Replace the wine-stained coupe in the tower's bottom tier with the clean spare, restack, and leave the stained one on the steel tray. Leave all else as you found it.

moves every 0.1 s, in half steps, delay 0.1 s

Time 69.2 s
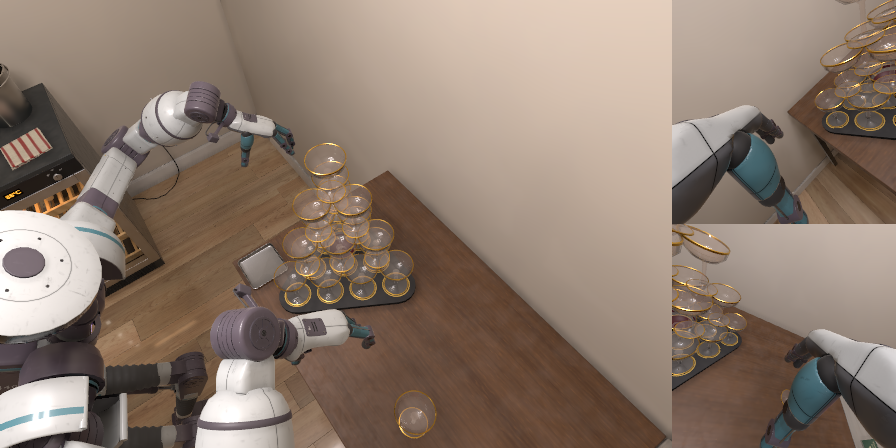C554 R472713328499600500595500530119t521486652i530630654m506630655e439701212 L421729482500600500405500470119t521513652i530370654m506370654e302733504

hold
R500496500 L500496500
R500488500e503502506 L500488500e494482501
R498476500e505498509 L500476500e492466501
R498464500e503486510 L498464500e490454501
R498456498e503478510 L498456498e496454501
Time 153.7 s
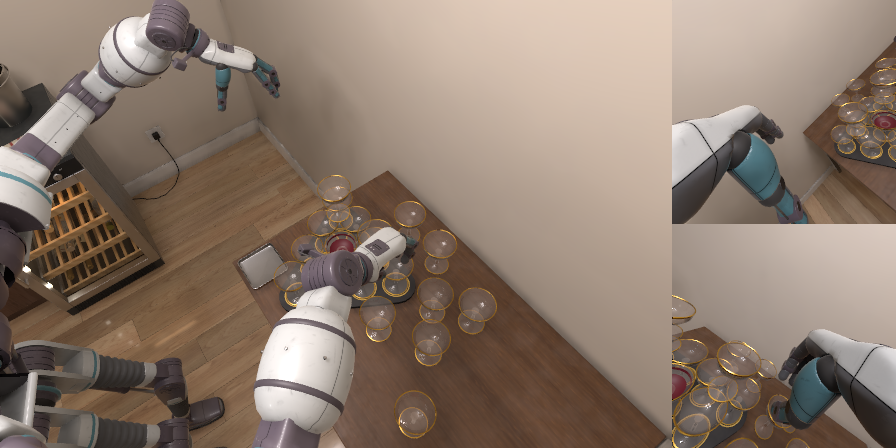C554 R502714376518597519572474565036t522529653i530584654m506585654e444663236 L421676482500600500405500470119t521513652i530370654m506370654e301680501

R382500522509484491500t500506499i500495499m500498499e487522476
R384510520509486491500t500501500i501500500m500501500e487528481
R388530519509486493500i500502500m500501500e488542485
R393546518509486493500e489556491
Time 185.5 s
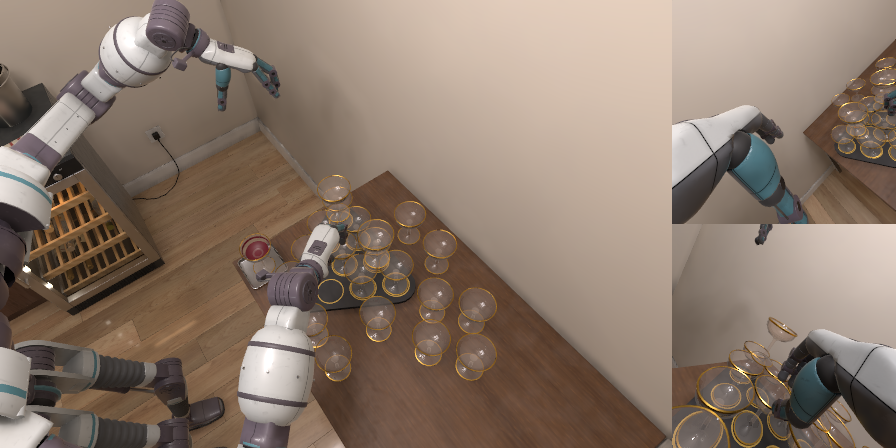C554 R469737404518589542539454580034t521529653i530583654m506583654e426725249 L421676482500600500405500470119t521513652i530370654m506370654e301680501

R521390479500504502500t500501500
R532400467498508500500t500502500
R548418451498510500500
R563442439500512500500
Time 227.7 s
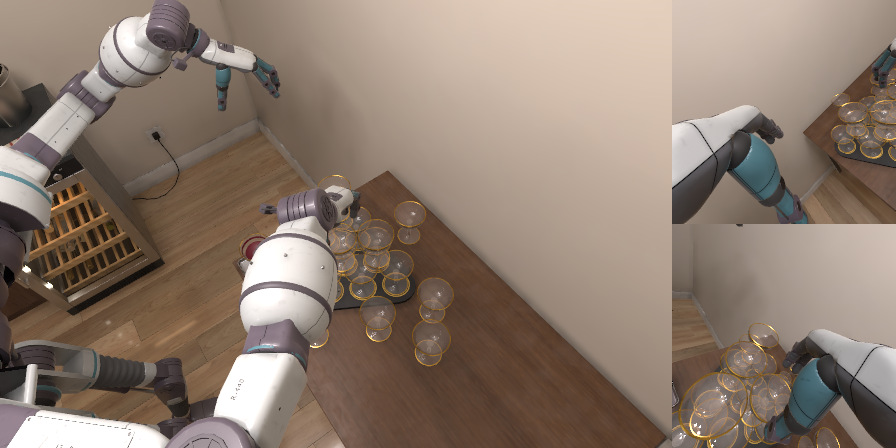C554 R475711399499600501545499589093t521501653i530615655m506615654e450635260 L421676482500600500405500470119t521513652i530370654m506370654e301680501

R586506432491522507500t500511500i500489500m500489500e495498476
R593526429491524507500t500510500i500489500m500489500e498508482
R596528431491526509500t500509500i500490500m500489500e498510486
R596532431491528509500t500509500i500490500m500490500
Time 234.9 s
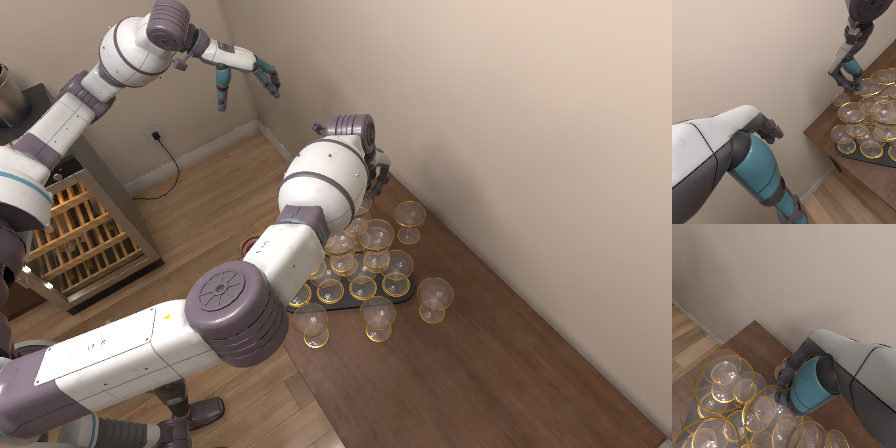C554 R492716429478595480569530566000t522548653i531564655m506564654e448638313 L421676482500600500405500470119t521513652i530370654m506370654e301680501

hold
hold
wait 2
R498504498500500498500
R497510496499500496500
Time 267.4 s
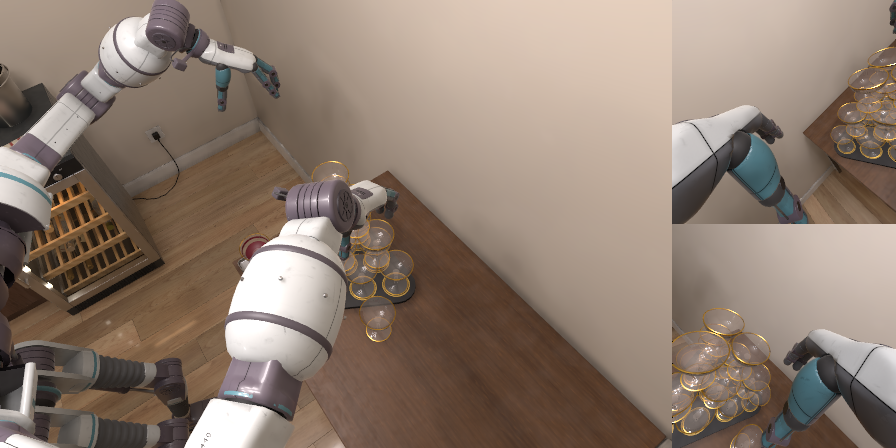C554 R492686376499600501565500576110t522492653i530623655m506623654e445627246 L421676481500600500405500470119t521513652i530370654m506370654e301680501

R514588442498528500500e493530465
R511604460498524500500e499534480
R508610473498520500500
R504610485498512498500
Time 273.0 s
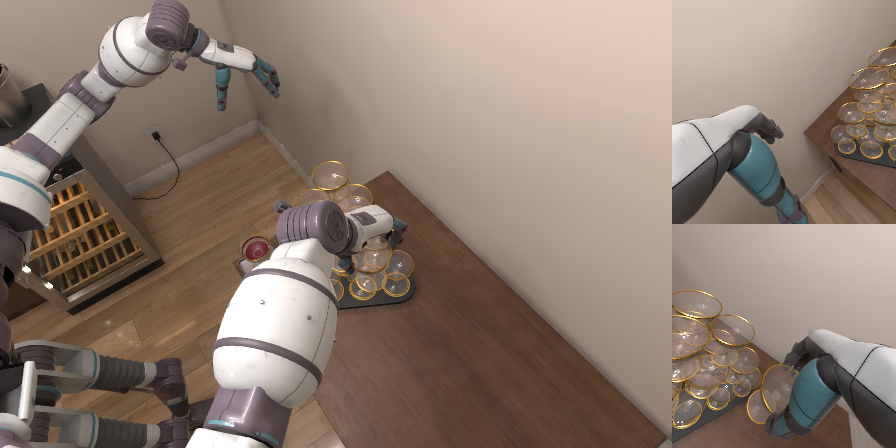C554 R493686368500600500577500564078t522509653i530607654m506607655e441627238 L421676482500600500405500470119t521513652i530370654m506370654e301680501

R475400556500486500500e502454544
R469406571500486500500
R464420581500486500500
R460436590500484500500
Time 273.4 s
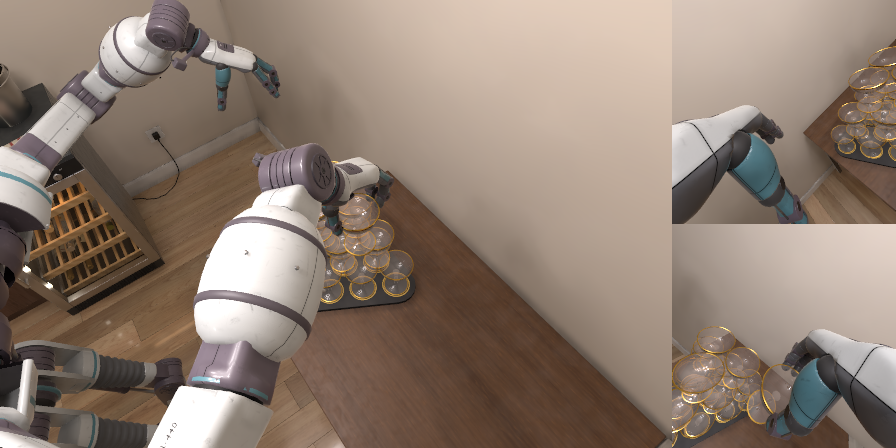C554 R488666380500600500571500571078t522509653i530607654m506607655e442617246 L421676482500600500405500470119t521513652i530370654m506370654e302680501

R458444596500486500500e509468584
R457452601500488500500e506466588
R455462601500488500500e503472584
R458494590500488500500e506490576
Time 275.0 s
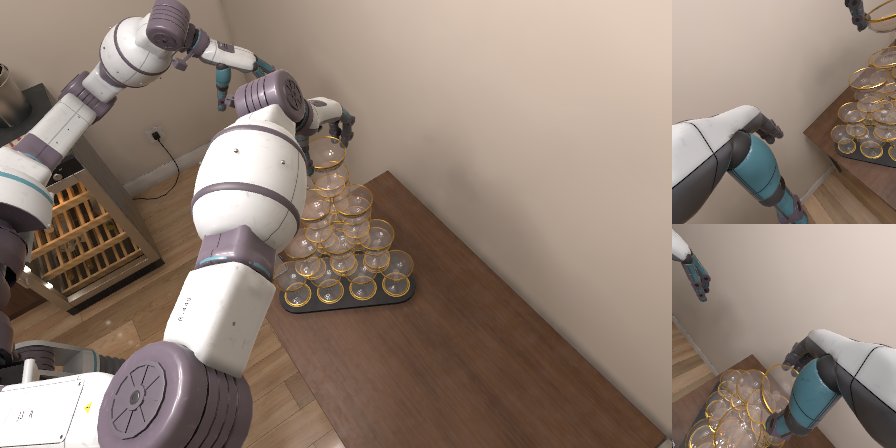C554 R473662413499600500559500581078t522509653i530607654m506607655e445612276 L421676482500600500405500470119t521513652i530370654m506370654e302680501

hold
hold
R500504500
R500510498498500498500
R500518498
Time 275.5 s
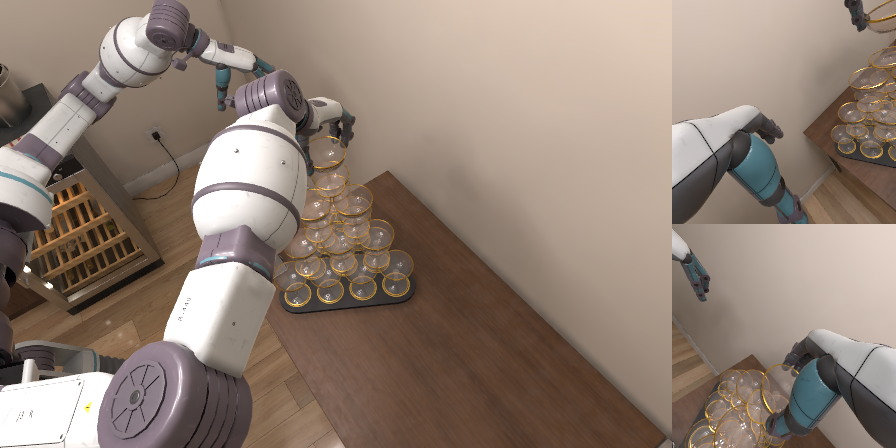C554 R473662413500600500559500581078t522509653i530607654m506607655e445612276 L421676482500600500405500470119t521513652i530370654m506370654e302680501

R498522500
R500520500
R500514500
hold
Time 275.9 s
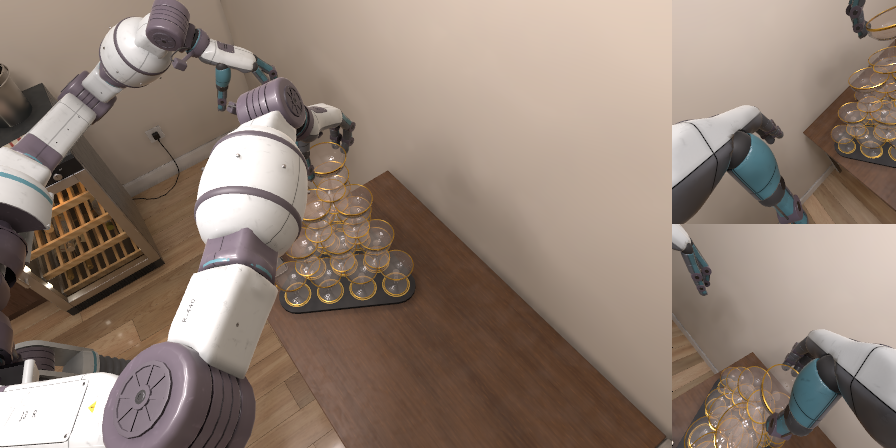C554 R473666413500600499559501581078t522509653i530607654m506607655e446613276 L421676482500600500405500470119t521513652i530370654m506370654e302680501

hold
R500500500
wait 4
R498500500
hold
hold
hold
Rt501507500i499496500m500498500
R500500500500498500500t500499500i500499500m500499500
Ri500501500m500501500
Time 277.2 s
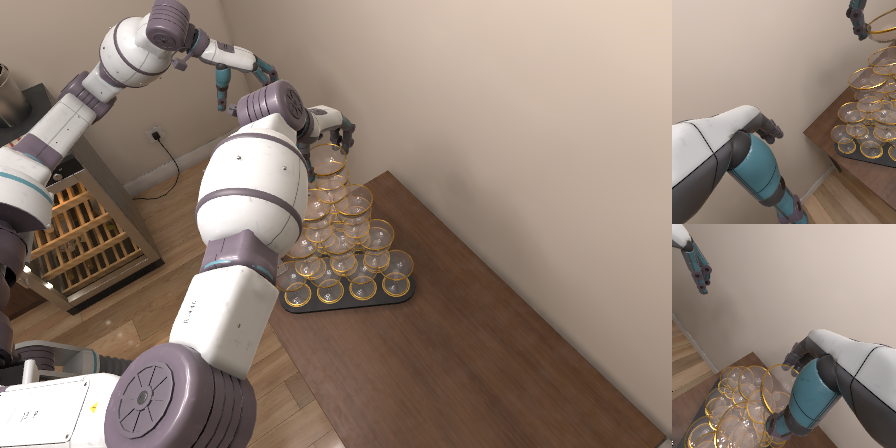C554 R473667413500600499559500581078t522508653i530607654m506607655e446614276 L421676482500600500405500470119t521513652i530370654m506370654e302680501

hold
Rt499500500i500501500m500502500
R500496500t500499500i500501500
R500486500t500495500i500505500m500505500
R500472498t500491500i500508500m500508500
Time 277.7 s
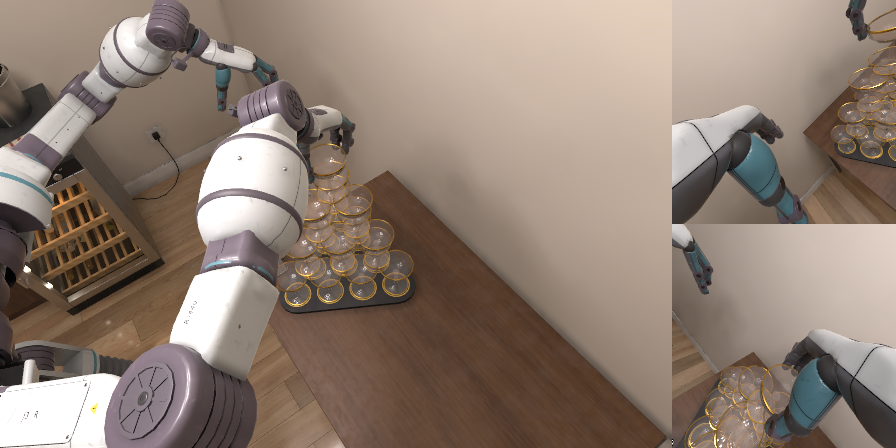C554 R473667413500600499559501581082t522506653i530609654m506609655e446614276 L421676482500600500405500470119t521513652i530370654m506370654e302680501

R498450484500504500500t500490500i500510500m500510500
R497436464500508500500t500494500i500506500
R497438434500516500500t500498500e478462442
R498456407500526500500e476466425
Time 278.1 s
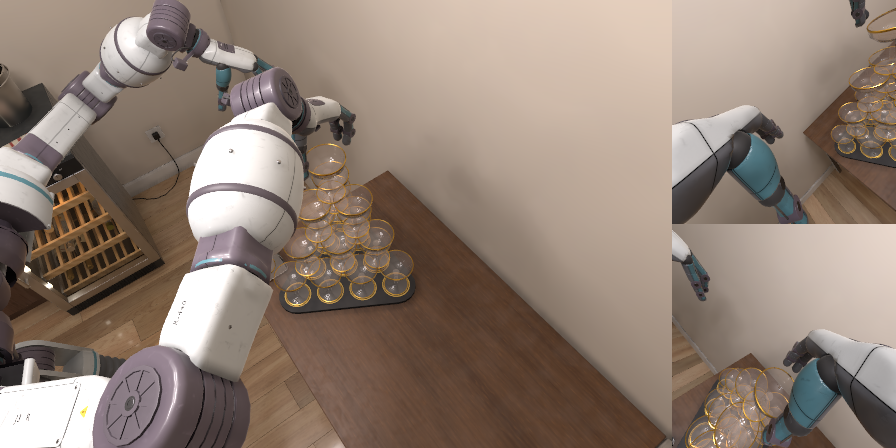C554 R473658410500600499561500580103t522496653i530620655m506619655e445610273 L421676482500600500405500470119t521513652i530370654m506370654e302680501

R498464395500532500500e472470413
R498466393500532500500e469470419
R498466395500532502500
R499464399500532502500
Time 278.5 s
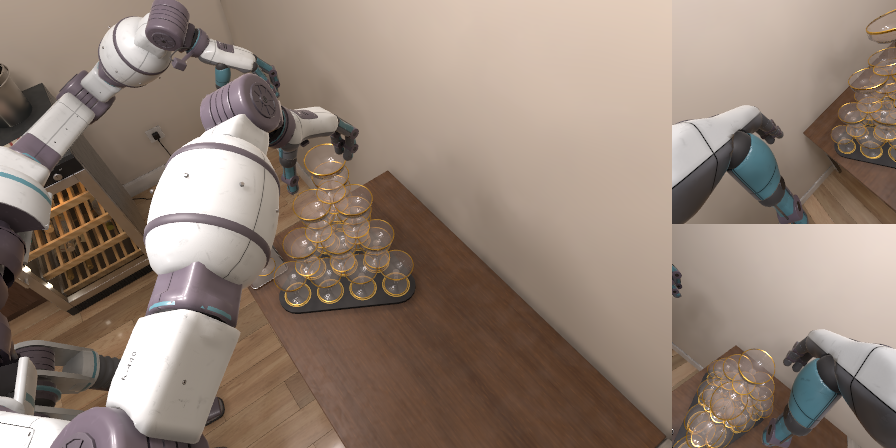C554 R473650390501600500575500566104t522496653i530620655m506620655e439604257 L421676481500600500405500470119t521513652i530370654m506370654e301680501

R497466402498530502500
R498470409498524500500
R499476432498516500500e474488453
R500486458498510500500
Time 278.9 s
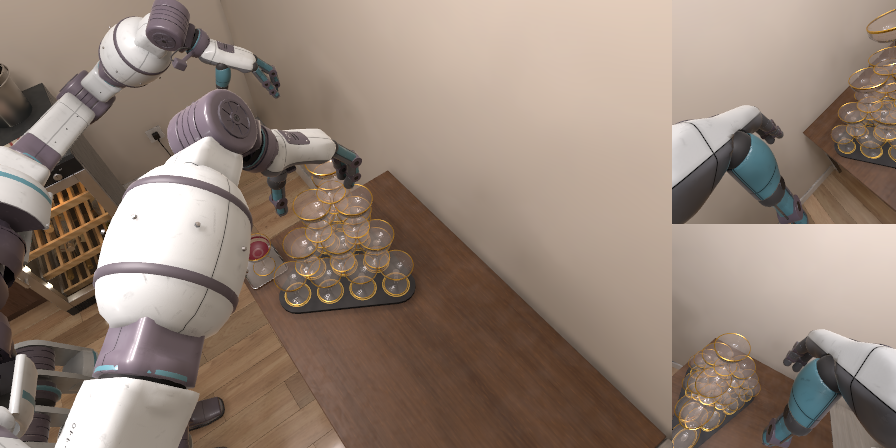C554 R472642370500600501587499549104t522496653i530620655m506620655e433601241 L421676482500600500405500470119t521513652i530370654m506370654e301680501

R500494482
hold
hold
hold
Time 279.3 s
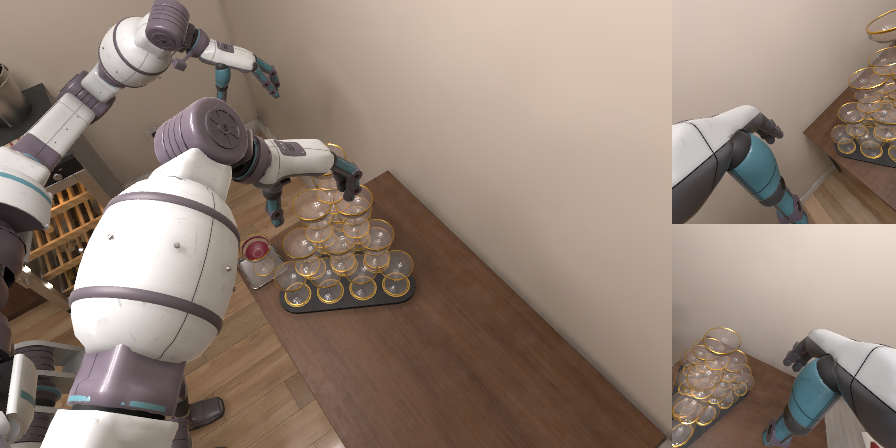C554 R472641364500600500589500545104t522496653i530620655m506620655e430600237 L421676482500600500405500470119t521513652i530370654m506370654e301680501

hold
hold
hold
R500498500
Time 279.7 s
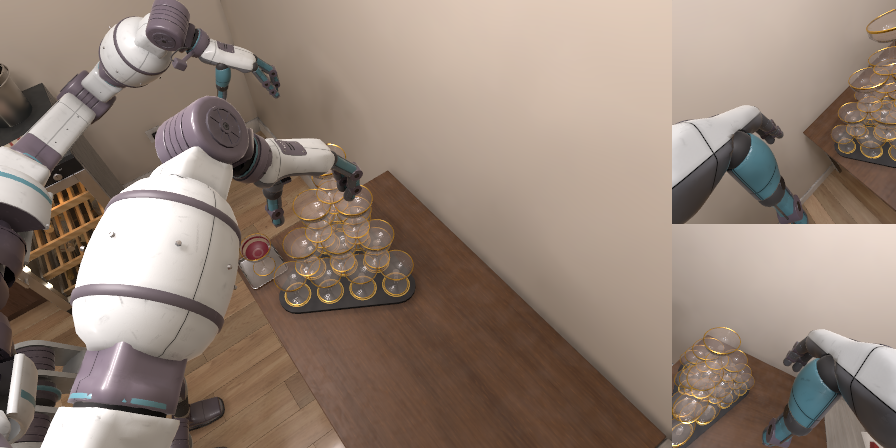C554 R472641364500600500589500545104t522496653i530620655m506620655e430600237 L421676482500600500405500470119t521513652i530370654m506370654e301680501

hold
hold
hold
hold
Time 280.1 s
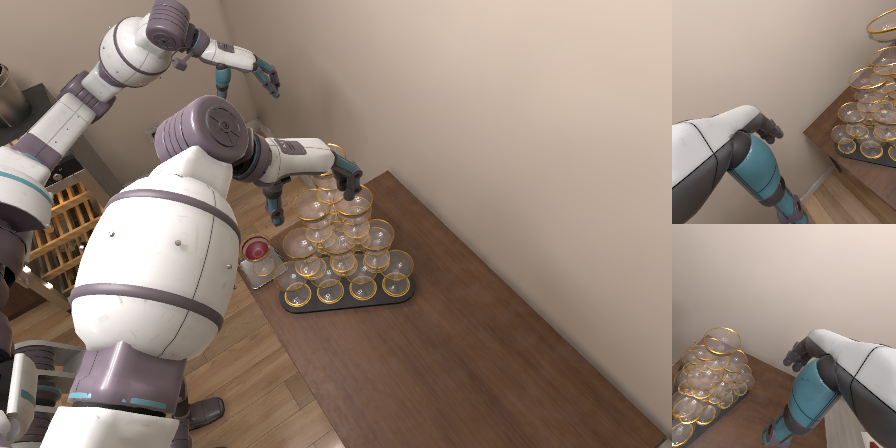C554 R472640364500600500589500546104t522496653i530620655m506620655e430600237 L421676482500600500405500470119t521513652i530370654m506370654e301680501

hold
hold
hold
hold
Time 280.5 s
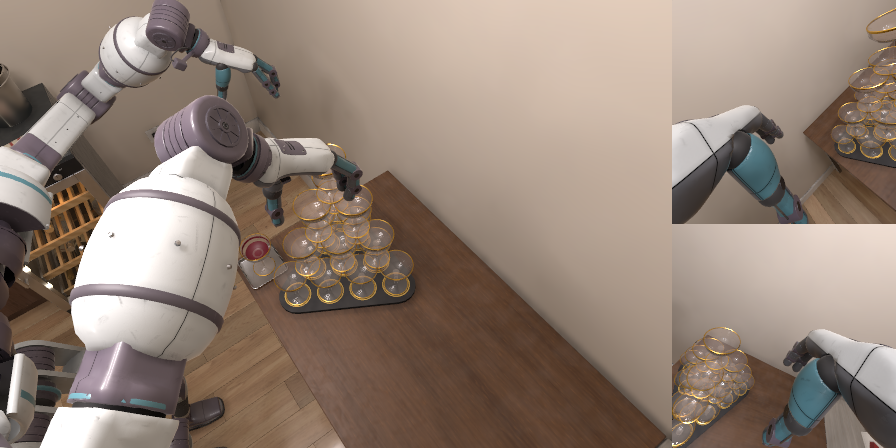C554 R472640364500600500589500546104t522496653i530620655m506620655e430600237 L421676482500600500405500470119t521513652i530370654m506370654e301680501

hold
hold
hold
hold
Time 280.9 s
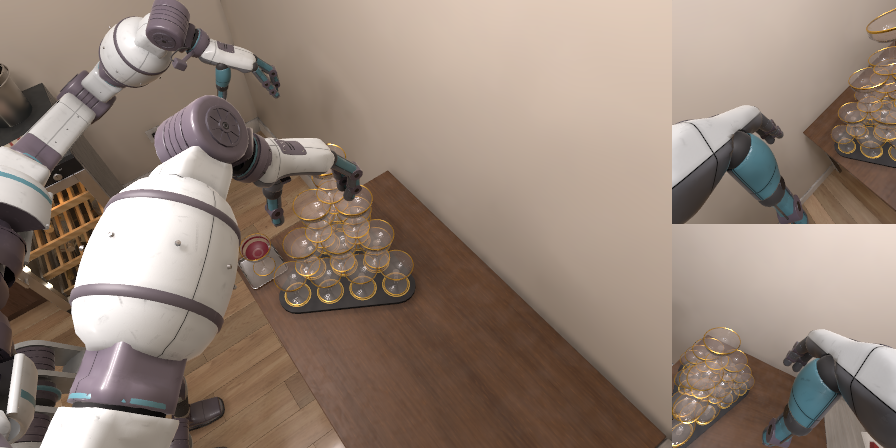C554 R472640364500600500589500546104t522496653i530620655m506620655e430600237 L421676482500600500405500470119t521513652i530370654m506370654e301680501

done
